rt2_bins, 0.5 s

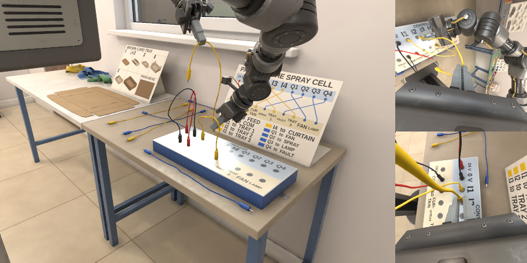R 577 -42 854, -11 62 -77, 98 17 0, 11. L 541 -3 1130, -20 -69 -70, -35 -61 71, 2. Base. Camera -83 -600 1208, 66 64 -40, 70 -71 1

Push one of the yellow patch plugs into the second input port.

0 125 129 103 127 127 128 255 110 142 89 128 128 128 255 128 128 128
